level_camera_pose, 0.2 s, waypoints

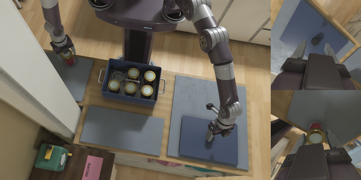R -324 995 620, 0 100 0, -82 0 -57, 71. L 417 978 191, 9 96 -26, -95 0 -30, 65. Base. Camera 1080, 4 92 39, 100 -4 0
R419749405500600500418500443071 L604745298509596474405500470065 B500500500

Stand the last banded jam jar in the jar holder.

R419750405500600500418500443050 B501500500
